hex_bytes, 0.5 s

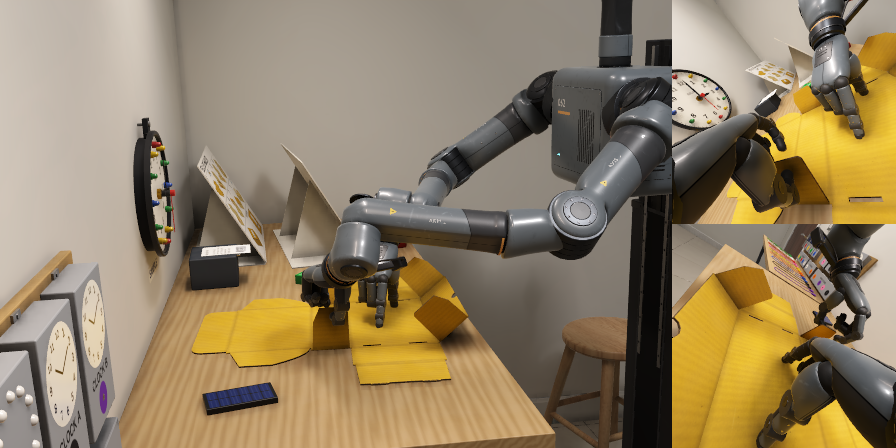R 70 517 1403, 0 100 -1, -42 -1 -91, 68, tips 17 -11 122, 29 103 125, 6 44 73, -13 40 66. L -39 472 1280, -13 96 26, 44 29 -85, 15, tips 19 -25 108, 26 -70 109, 6 -44 75, -13 -40 67. Base. Camera 1331, -1 23 97, 100 5 0

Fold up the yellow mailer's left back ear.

8077FF80180080080052D8008008008008008008008008008008008008D96FDADA65D7EB804CE97FA811803800800800800800800800800800800800803
